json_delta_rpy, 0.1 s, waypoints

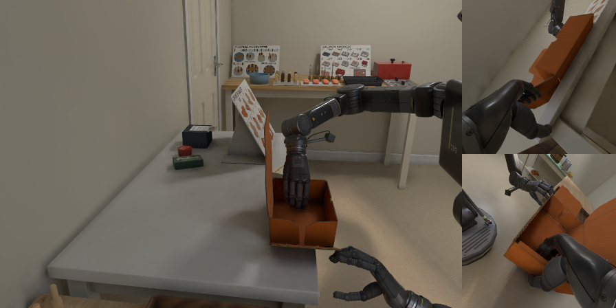R 450 -116 819, 1 -4 -100, -7 100 -4, 47, tips 15 16 124, 21 77 125, 4 77 125, -12 78 121, -27 81 110. L 374 185 788, 99 0 -14, -12 48 -87, 63, tips 15 -8 124, 21 -85 125, 4 -86 126, -13 -86 122, -28 -88 109. Base. Camera 500 881 1330, 15 -93 -35, -99 -15 -1

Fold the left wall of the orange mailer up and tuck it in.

{"right": {"position": {"x": -1.6, "y": -3.0, "z": -11.6}, "rotation": {"roll": -1.2, "pitch": 0.3, "yaw": 0.0}, "grip": 0.51, "thumb": {"thumb_x": 0.2, "thumb_y": -0.3, "thumb_z": 0.2}, "index": {"index_x": 0.3, "index_y": 6.2, "index_z": 0.3}, "middle": {"middle_x": -0.9, "middle_y": 1.1, "middle_z": 0.2}, "ring": {"ring_x": 0.0, "ring_y": -1.1, "ring_z": 0.0}, "little": {"little_x": 0.1, "little_y": -0.4, "little_z": -0.1}}, "left": {"position": {"x": 7.5, "y": 16.0, "z": 29.0}, "rotation": {"roll": 9.3, "pitch": -1.5, "yaw": -7.9}, "grip": 0.67, "thumb": {"thumb_x": 0.1, "thumb_y": -0.1, "thumb_z": 0.0}, "index": {"index_x": 0.0, "index_y": -0.2, "index_z": 0.0}, "middle": {"middle_x": -0.5, "middle_y": -3.2, "middle_z": -0.1}, "ring": {"ring_x": 0.0, "ring_y": 0.7, "ring_z": 0.0}, "little": {"little_x": 0.1, "little_y": 0.0, "little_z": 0.0}}, "base": {"forward": 0.1, "left": -0.1, "turn_left": 0.0}}
